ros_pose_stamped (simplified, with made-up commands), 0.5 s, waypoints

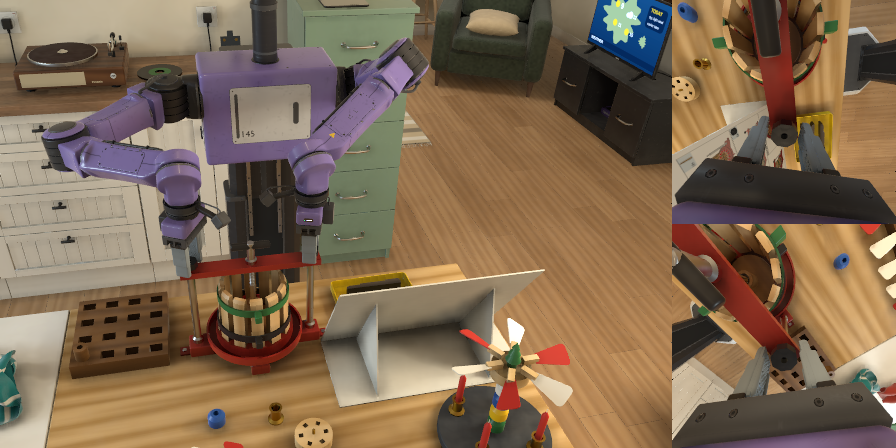R 522 -231 244, 0 0 -100, 88 -47 0, 43. L 526 18 243, 0 0 -100, -95 31 0, 42. Base. Camera 1557 -207 1019, -80 22 -56, 24 97 3
right_pose: {position: {x: 0.5224, y: -0.2314, z: 0.2441}, orientation: {x: 0.858, y: 0.513, z: -0.001, w: 0.000}}
right_gripper: {position: 0.0425}
left_pose: {position: {x: 0.5257, y: 0.0177, z: 0.2434}, orientation: {x: 0.587, y: -0.810, z: -0.001, w: 0.000}}
left_gripper: {position: 0.0425}
base: {forward: 0.0000, left: 0.0000, turn_left: 0.000}

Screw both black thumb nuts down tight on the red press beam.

right_pose: {position: {x: 0.5225, y: -0.2310, z: 0.2438}, orientation: {x: 0.859, y: 0.512, z: -0.001, w: 0.000}}
right_gripper: {position: 0.0208}
left_pose: {position: {x: 0.5254, y: 0.0179, z: 0.2434}, orientation: {x: 0.587, y: -0.810, z: 0.001, w: -0.003}}
left_gripper: {position: 0.0206}
